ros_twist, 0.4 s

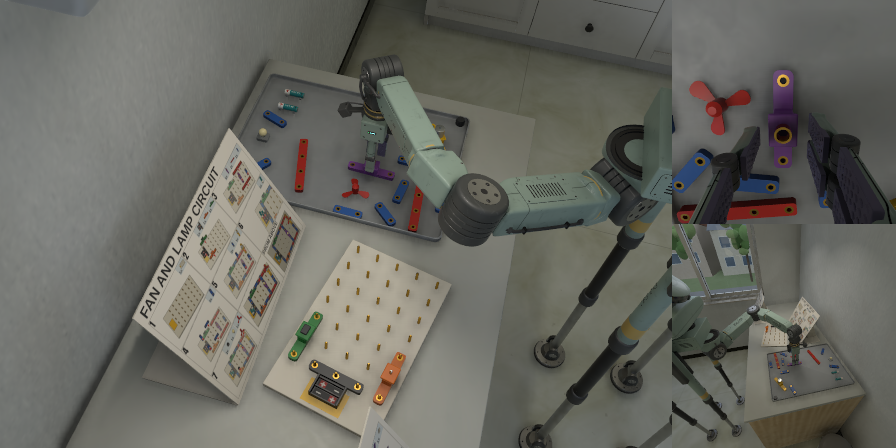R 722 -67 59, 0 0 -100, -2 -100 0, 42. Base. Camera 554 939 1227, 14 -56 -82, -96 -28 3

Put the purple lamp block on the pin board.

twist: {linear: {x: 0.001, y: 0.000, z: -0.047}, angular: {x: 0.00, y: 0.00, z: 0.00}}
gripper: {position: 0.043}
cmd_vel: {linear: {x: 0.000, y: 0.000}, angular: {z: 0.000}}
